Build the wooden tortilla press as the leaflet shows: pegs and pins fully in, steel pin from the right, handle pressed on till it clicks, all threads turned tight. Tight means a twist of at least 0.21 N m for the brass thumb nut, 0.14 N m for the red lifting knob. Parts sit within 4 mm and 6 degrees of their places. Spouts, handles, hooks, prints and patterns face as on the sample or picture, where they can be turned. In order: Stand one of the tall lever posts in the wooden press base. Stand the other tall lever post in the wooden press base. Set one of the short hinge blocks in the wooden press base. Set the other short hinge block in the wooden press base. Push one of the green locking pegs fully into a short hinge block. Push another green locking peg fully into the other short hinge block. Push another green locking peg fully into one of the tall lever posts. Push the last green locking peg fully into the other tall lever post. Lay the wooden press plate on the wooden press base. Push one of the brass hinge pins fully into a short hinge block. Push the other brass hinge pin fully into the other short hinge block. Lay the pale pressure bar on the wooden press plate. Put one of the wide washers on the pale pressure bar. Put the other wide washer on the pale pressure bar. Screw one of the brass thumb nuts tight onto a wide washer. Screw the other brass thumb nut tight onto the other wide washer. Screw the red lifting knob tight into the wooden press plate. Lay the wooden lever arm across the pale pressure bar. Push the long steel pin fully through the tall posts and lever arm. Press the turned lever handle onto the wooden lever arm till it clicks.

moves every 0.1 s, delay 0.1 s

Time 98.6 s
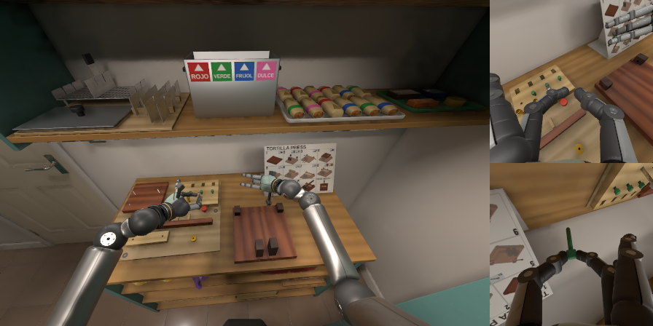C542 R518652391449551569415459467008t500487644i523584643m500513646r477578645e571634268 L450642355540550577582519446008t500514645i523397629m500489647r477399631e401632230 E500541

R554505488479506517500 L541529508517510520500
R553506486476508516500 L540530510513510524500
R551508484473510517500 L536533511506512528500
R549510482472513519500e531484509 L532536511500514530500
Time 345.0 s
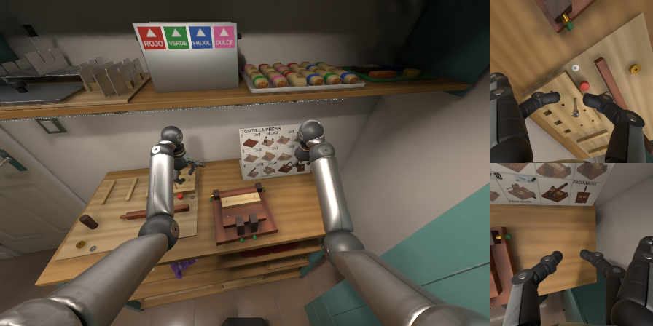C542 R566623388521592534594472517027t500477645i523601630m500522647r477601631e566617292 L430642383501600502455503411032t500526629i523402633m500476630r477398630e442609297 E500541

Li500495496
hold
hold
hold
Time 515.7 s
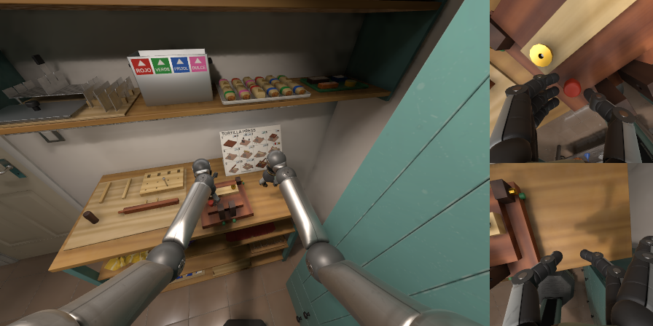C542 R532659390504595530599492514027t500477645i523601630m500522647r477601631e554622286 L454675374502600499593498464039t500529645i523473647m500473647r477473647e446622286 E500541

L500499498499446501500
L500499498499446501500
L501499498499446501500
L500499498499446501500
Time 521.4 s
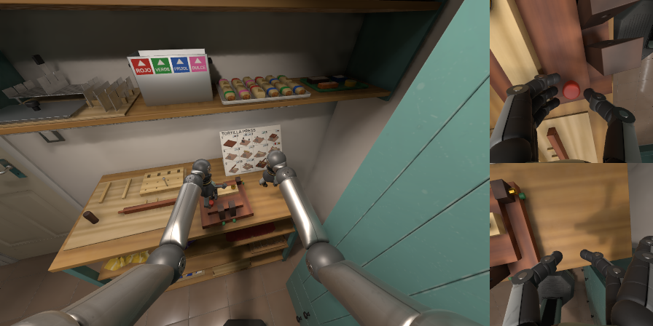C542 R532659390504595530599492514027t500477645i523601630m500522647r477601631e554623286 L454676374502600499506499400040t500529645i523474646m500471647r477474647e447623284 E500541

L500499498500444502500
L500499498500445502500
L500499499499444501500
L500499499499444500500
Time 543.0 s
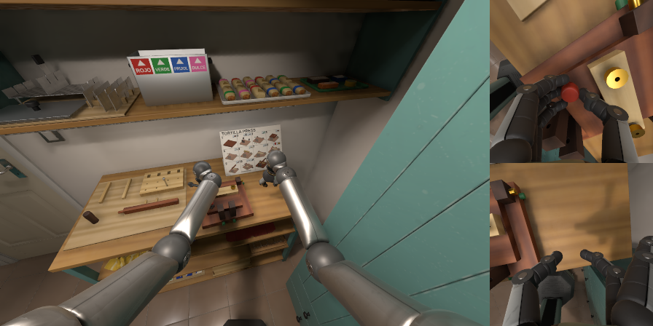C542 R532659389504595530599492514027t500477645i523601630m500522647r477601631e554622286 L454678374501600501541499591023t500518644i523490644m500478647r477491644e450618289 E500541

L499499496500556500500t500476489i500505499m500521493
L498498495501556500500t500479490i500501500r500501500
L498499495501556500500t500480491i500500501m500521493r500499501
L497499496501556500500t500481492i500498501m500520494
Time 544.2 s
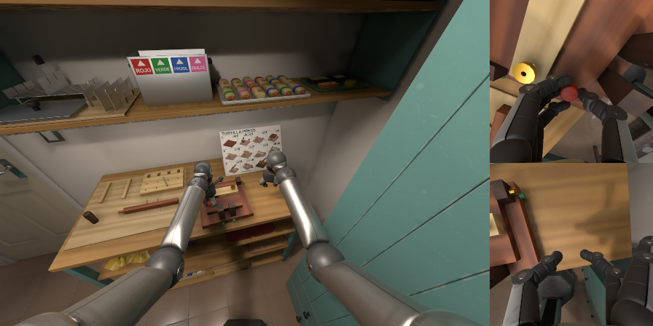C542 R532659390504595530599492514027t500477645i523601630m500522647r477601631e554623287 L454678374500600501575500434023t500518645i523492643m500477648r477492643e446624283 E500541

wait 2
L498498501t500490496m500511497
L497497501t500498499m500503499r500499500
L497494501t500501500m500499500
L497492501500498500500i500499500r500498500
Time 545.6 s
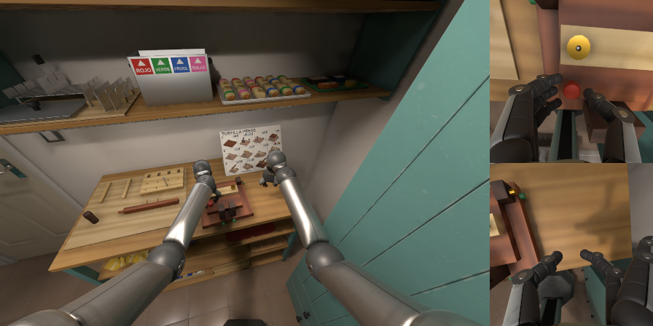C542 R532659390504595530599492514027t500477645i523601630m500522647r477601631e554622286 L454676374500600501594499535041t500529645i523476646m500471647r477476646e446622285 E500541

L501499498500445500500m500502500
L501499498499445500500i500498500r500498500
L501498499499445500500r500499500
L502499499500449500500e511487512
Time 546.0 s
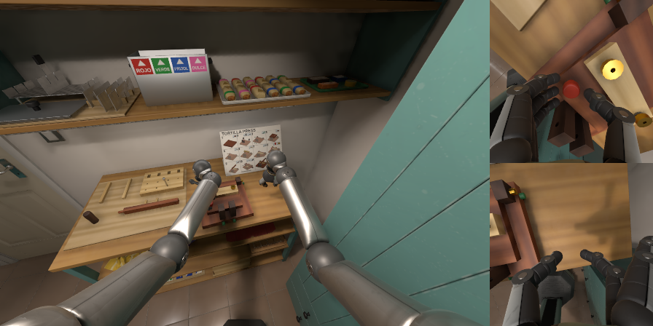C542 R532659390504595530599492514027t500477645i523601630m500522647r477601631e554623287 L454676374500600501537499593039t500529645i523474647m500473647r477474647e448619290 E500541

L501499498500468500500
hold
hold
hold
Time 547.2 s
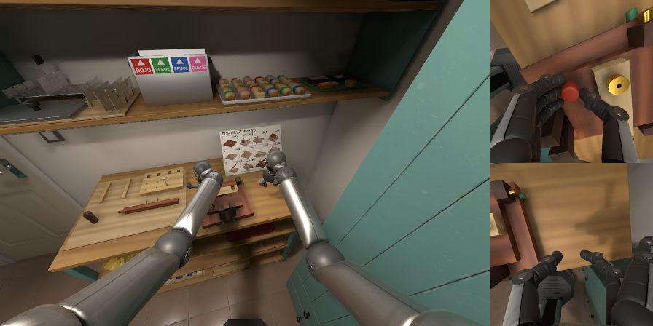C542 R532659389504595530599492514027t500477645i523601630m500522647r477601631e554622286 L454678375500600501525500597026t500521645i523483647m500477647r477483647e451616291 E500541

L501499497500554500500t500467481i500516493m500522493r500516493
L500499497500556500500t500470483i500511495r500511495
L500499496500556500500t500472485i500506498m500524492r500507498
L498499496501555499500t500476488i500501501r500501501
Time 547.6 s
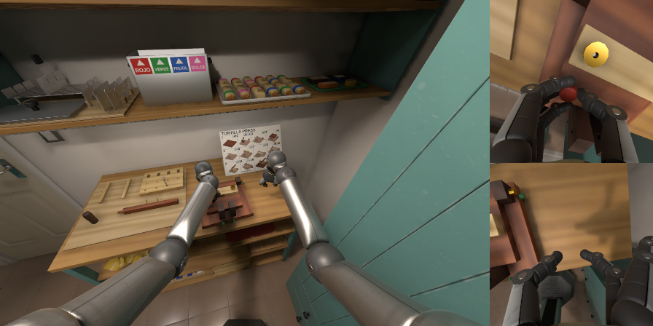C542 R532659389503595530599492514027t500477645i523601630m500522647r477601631e553622286 L454678374499600501587500549022t500516643i523497640m500476647r477498640e448621287 E500541

L497499496501555499500t500479490i500498502m500522494r500498502
L497499497500556499500t500482492i500496502m500519495r500496502
L497499497500556499500t500485494i500495502m500517496r500495502
L497499498500555499500t500488495i500495502m500516496r500495502
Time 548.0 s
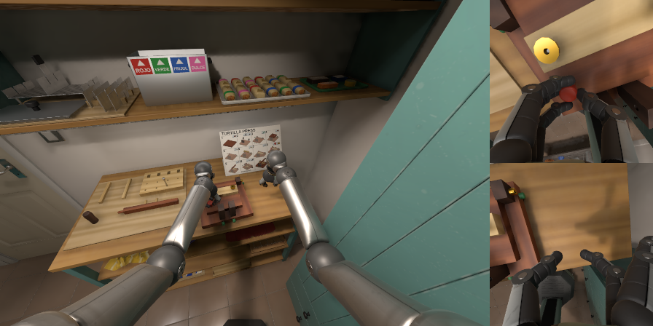C542 R532659389504595530599492514027t500477645i523601630m500522647r477601631e553623286 L455678374500600501595500470022t500516644i523496642m500476647r477496642e446624284 E500541

L497500498500556500500t500490496i500495501m500514496r500495501
L497500498500556500500t500490496i500496501m500515496r500496501
L498500498501556499500t500491496m500512497r500497501
L498500499500556499500t500489496m500514496r500499501
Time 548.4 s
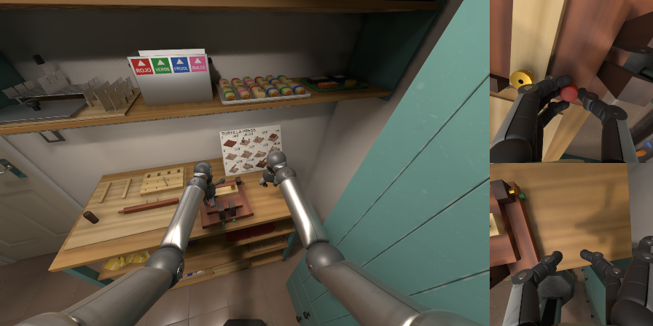C542 R532659390504595530599492514027t500477645i523601630m500522647r477601631e553622287 L454678374500600501543501410023t500517645i523490644m500477647r477491644e446625283 E500541

L498500499500556500500t500487495i500501500m500516495r500501500
L499500500500555500500t500486494r500502499
L499500500500556500500t500485494i500502500m500517495e497490513
L500500500500557499500
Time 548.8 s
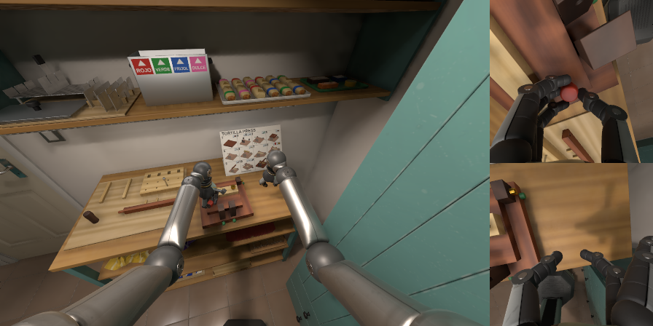C542 R532659390504595530599492514027t500477645i523601630m500522647r477601631e554622287 L454678374500600501462501407023t500517644i523491644m500477647r477491644e445624284 E500541

L500500500499556499500t500486494
L501500501499552500500
L501500500500533500500t500487495m500516495
Lt500488495i500499500
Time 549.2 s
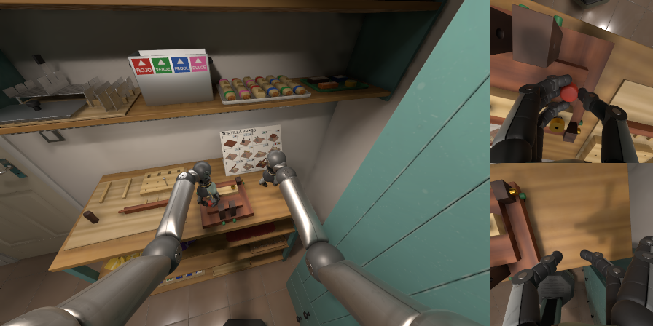C542 R532659390504595530599492514027t500477645i523601630m500522647r477601631e554622287 L454678374500600500409500460023t500517644i523492644m500477647r477492644e444620289 E500541

hold
L502500499500500500500
Lt500491497m500512497
L503500500t500497499m500504499
L504499500t500501500m500499500
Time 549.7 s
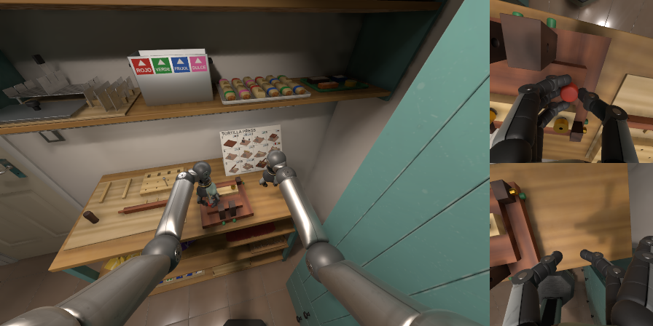C542 R532659390504595530599492514027t500477645i523601630m500522647r477601631e554622287 L454678374500600501407500464023t500518645i523491644m500477647r477492644e444619289 E500541

L504496500r500499500
L504494500500498500500i500499500m500498500r500498500
L503494500500488499500t500499499i500498500m500498500
L502495500500476499500t500501499i500496500m500496500r500496500
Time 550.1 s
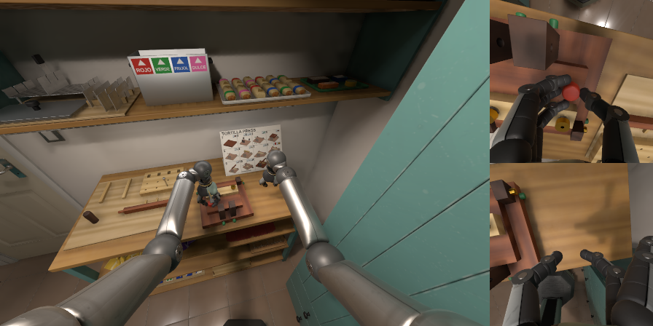C542 R532659390504595530599492514027t500477645i523601630m500522647r477601631e554622286 L454677374500600500408500462028t500522645i523490644m500476647r477491643e444619289 E500541

L501497499500461500500t500505499i500490501m500494499r500489501
L501498499500450500500t500508499i500486502m500494499r500486502
L500499499500445500500t500508500i500488502m500497500r500488503
L500499499500445501500t500504500i500492501m500499500r500492502
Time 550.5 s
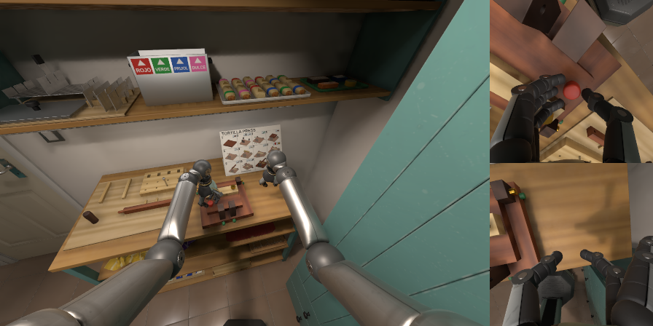C542 R532659390504595530599492514027t500477645i523601630m500522647r477601631e554623287 L454676374501600500447501415039t500527644i523480645m500470647r477480645e446621287 E500541

L499500499500445501500m500502500
L499499499501445500500i500497501m500503500
L499499499501444500500t500499500r500498500
L499499498500445500500
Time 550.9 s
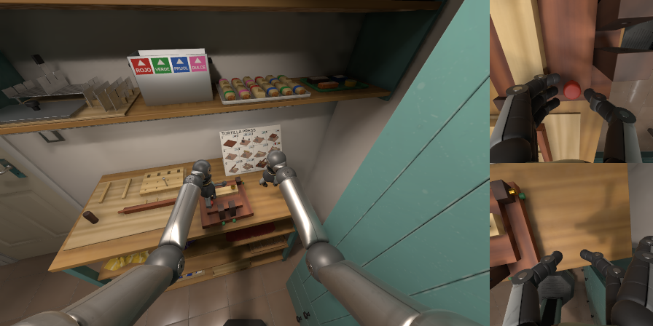C542 R532659390504595530599492514027t500477645i523601630m500522647r477601631e554622286 L454676374501600501527501404040t500529644i523474646m500472647r477474646e446623284 E500541

L499498499500445501500
L500499499500445501500
L500499499500444500500
L499499498500445500500
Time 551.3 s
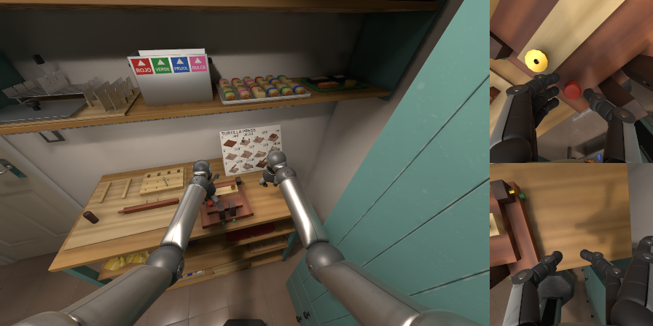C542 R532659390504595530599492514027t500477645i523601630m500522647r477601631e554622287 L454676374500600501589500454039t500529644i523473647m500473647r477473646e446624284 E500541

L499499498500445500500
L500499498500445501500
L500499498500444501500
L500499498500444500500
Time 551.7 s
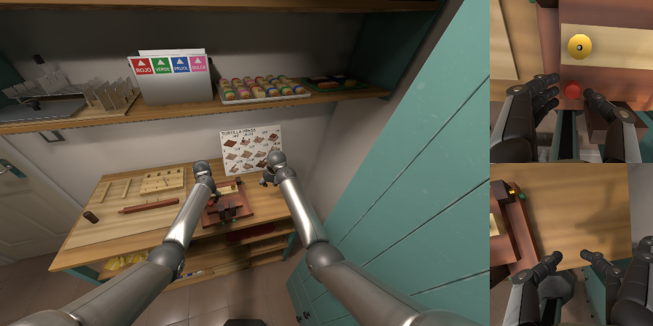C542 R532659390504595530599492514027t500477645i523601630m500522647r477601631e554622287 L454676374500600501594500535038t500529644i523473647m500473647r477473646e446623285 E500541

L501499498500445500500
L501499498500445500500
L501498499500445500500e509487512
L501498498499449500500
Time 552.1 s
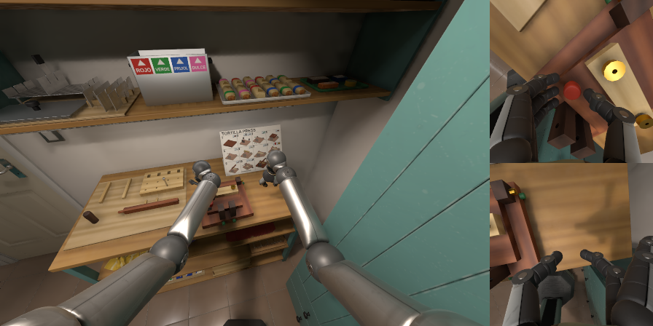C542 R532659390504595530599492514027t500477645i523601630m500522647r477601631e554622286 L454676374500600501538499592038t500529644i523473647m500473647r477473646e448619289 E500541

L500498498499467500500
hold
L500499499500499501500
hold
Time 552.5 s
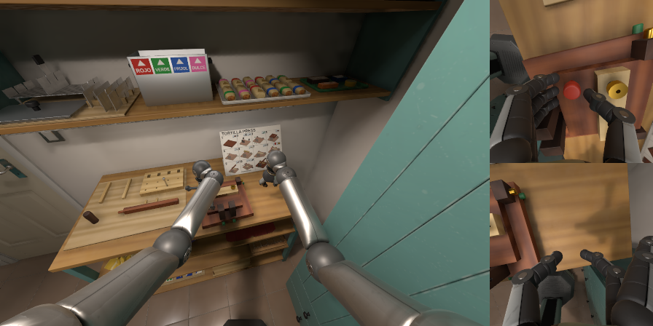C542 R532659389504595530599492514027t500477645i523601630m500522647r477601631e554623286 L454676374500600500500500600038t500529644i523473647m500473647r477473646e450616292 E500541

L500498498500500500500
hold
hold
L499503500i500502500m500502500r500501500
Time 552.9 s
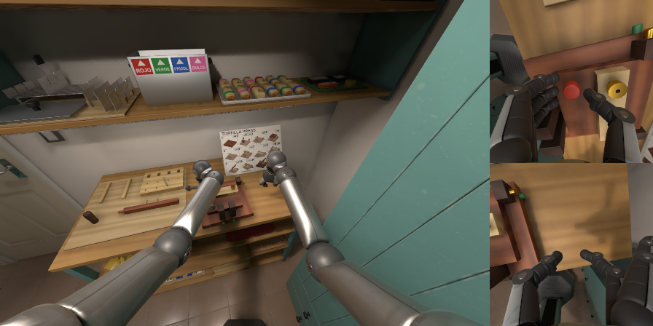C542 R532659389504595530599492514027t500477645i523601630m500522647r477601631e554623286 L454676374500600500500500600038t500529644i523473647m500473647r477473646e450616292 E500541

L499506501t500496500i500506500m500506500r500505500
L501504501t500492500i500509500m500509500r500508500
Lt500489500m500511500r500511500
Lt500490500i500506499m500500499r500505500
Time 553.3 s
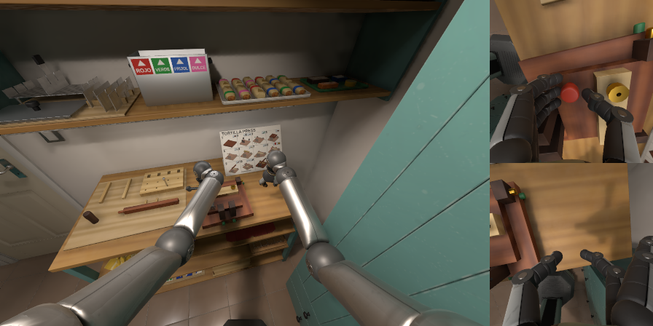C542 R532659389504595530599492514027t500477645i523601630m500522647r477601631e554623286 L454678375500600500500500600030t500524644i523479647m500477647r477478646e452615292 E500541

Lt500496500i500505499m500500499r500505500
L499499499501502500500t500495498m500507498r500502499
L500499498500506500500t500482492i500509497m500516496r500509497
L500498498500516500500t500471484i500515493m500524492r500515493
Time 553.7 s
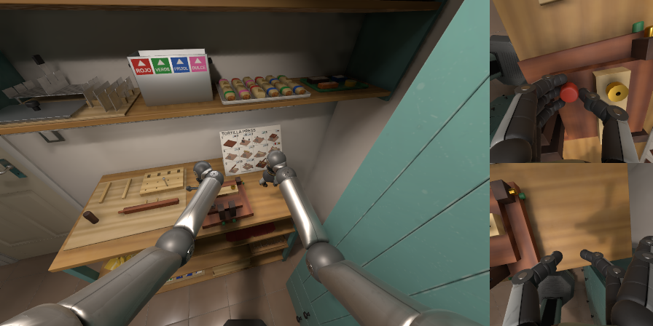C542 R532659390504595530599492514027t500477645i523601630m500522647r477601631e554622286 L454678375500600501502499600025t500519644i523485646m500477647r477484646e452615292 E500541

L500498498500525500500t500468481i500516493m500525491r500516493
L500498497500530500500t500469482m500528490
L499498496500531500500t500471483i500505499r500505499
L499498496501531499500t500473485r500501501
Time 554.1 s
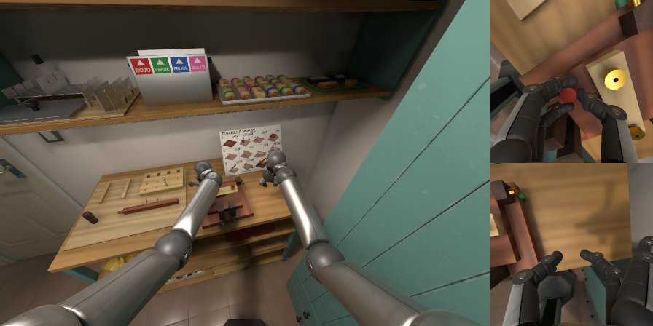C542 R532659389504595530599492514027t500477645i523601630m500522647r477601631e554623286 L454678375500600500538500593022t500515643i523501639m500475647r477500639e450617290 E500541

L499498495501530499500t500475486i500499501m500528490r500499501
L498498496500530499500t500478489i500497502m500527491r500497502
L498498496500530499500t500480490i500496502m500525492r500497502
L498498496501531499500t500481491i500496502m500524492r500496502
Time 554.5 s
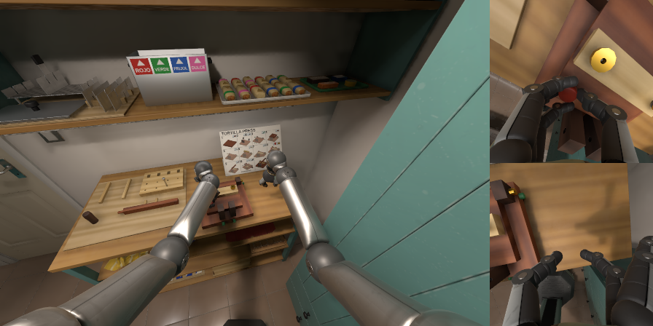C542 R532659389504595530599492514027t500477645i523601630m500522647r477601631e553623286 L454678375500600500574500567022t500515643i523500641m500476648r477499641e449620288 E500541

L498498496501531500500t500482492m500523493
L497499496500530500500t500483492i500497501m500522493r500497501
L497499497500530499500t500484493
L497499497500530499500i500498501m500520494r500498501
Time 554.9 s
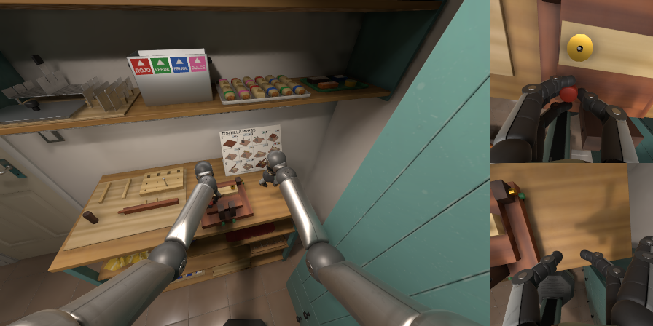C542 R532659389504595530599492514027t500477645i523601630m500522647r477601631e553623286 L455678374500600500596500527023t500516644i523496642m500476648r477496642e447622286 E500541

L497499497500531499500
L497499497500531499500
L497499497500530500500
L497499497500530500500
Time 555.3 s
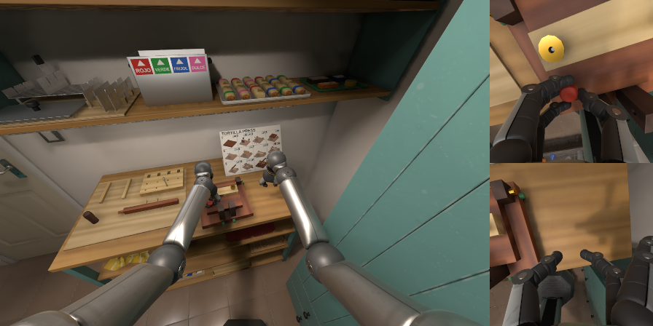C542 R532659389504595530599492514027t500477645i523601630m500522647r477601631e553623286 L455678374500600500598500482023t500517644i523495643m500476648r477494643e446623284 E500541

L497499497500531499500t500484493
L497499497500531499500
L497499498500530500500t500485493i500499500
L497499497500530500500r500499500
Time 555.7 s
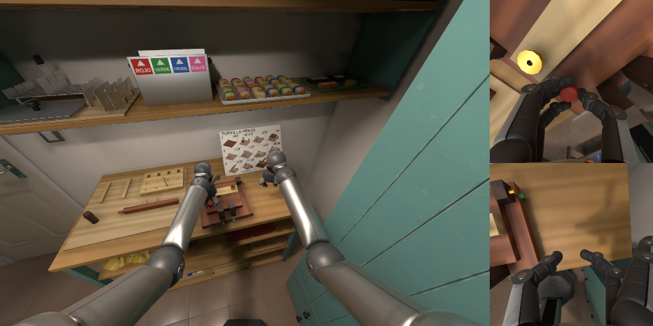C542 R532659389504595530599492514027t500477645i523601630m500522647r477601631e553623286 L454678374500600500581500442023t500517644i523495643m500477648r477494643e446624283 E500541

L499500497501492500500
hold
hold
hold
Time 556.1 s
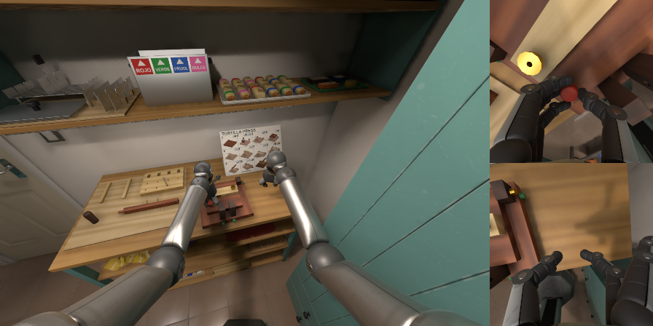C542 R532659389504595530599492514027t500477645i523601630m500522647r477601631e554623286 L455678374501600500582500443023t500517644i523494643m500477648r477493643e446624283 E500541

hold
L498499500t500490496m500512497
L497499500t500498500m500502500
L497499500t500501500m500499500
L497499500i500499500r500499500
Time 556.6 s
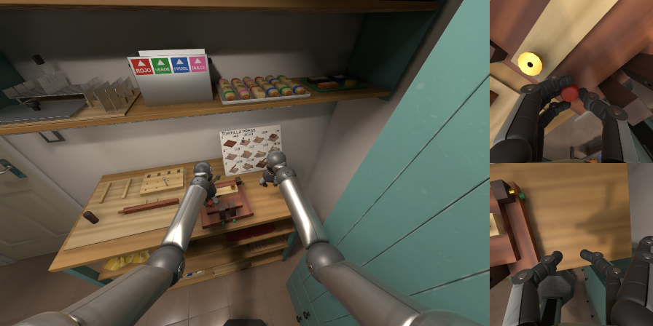C542 R532659390504595530599492514027t500477645i523601630m500522647r477601631e553623287 L454678374501600500582500443025t500519645i523494643m500477648r477493643e446624284 E500541

L498496500t500500499i500498500m500499500r500498500
L498493500500498500500m500498500
L498494499500489500500t500502499i500495500m500495500r500495500
L499497499500478500500t500506499i500486502m500494499r500487502
